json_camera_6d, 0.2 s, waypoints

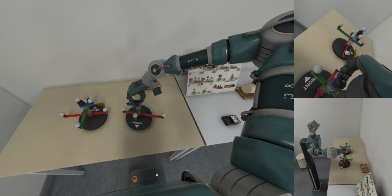R -53 19 548, 0 62 78, -100 5 -4, 21, tips 16 28 124, 25 64 126, 6 64 125, -10 43 56, -22 42 51. Base. Head -8 52. Camera 631, 0 -61 -79
{"arm": {"position": [-0.053, 0.019, 0.548], "rotation": [0.063, 0.780, -0.622, -0.998, 0.052, -0.036], "gripper": 0.021, "thumb": [0.016, 0.028, 0.124], "index": [0.025, 0.064, 0.126], "middle": [0.006, 0.064, 0.125], "ring": [-0.010, 0.043, 0.056], "little": [-0.022, 0.042, 0.051]}, "base": [0.000, 0.000, 0.000], "head": [-0.139, 0.907]}

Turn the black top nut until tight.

{"arm": {"position": [-0.052, 0.022, 0.546], "rotation": [0.088, 0.788, -0.610, -0.996, 0.077, -0.044], "gripper": 0.008, "thumb": [0.017, 0.029, 0.124], "index": [0.024, 0.064, 0.126], "middle": [0.006, 0.064, 0.124], "ring": [-0.011, 0.042, 0.056], "little": [-0.021, 0.042, 0.051]}, "base": [0.000, 0.000, 0.000], "head": [-0.138, 0.907]}
